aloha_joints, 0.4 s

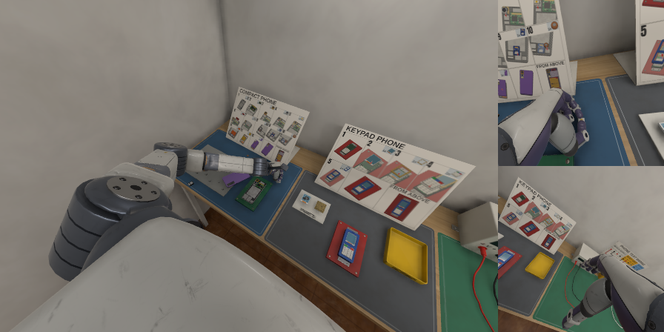R joints -9 77 45 125 -98 94 -155, 405 -425 1266, 0 0 -100, 100 0 0, 96, tips 15 -12 123, 21 106 124, 4 106 125, -13 107 122, -28 104 102. L joints 40 48 -73 87 20 -34 93, 596 228 853, 14 -41 -90, -94 -33 0, 0, tips 17 -35 106, 19 -55 108, 7 -43 69, -10 -41 61, -21 -40 55. Torso joints 832. Head 39 50. Camera 110 48 1539, 50 40 -77, 62 -78 0
[0.704, 0.831, -1.266, 1.518, 0.356, -0.601, 1.629, 0.00, 0.017, -0.035, 0.106, 0.019, -0.055, 0.108, 0.007, -0.043, 0.069, -0.010, -0.041, 0.061, -0.021, -0.040, 0.055, -0.163, 1.343, 0.790, 2.183, -1.717, 1.635, -2.699, 1.00, 0.015, -0.012, 0.123, 0.021, 0.106, 0.124, 0.004, 0.106, 0.125, -0.013, 0.107, 0.122, -0.028, 0.104, 0.102, 0.832, 0.673, 0.873]

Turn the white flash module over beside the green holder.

[0.676, 0.832, -1.249, 1.495, 0.346, -0.529, 1.651, 0.00, 0.018, -0.037, 0.106, 0.020, -0.053, 0.107, 0.007, -0.043, 0.069, -0.010, -0.041, 0.061, -0.021, -0.040, 0.056, -0.163, 1.343, 0.790, 2.182, -1.717, 1.634, -2.699, 1.00, 0.015, -0.012, 0.123, 0.021, 0.106, 0.124, 0.004, 0.106, 0.125, -0.013, 0.107, 0.122, -0.028, 0.104, 0.102, 0.832, 0.672, 0.873]
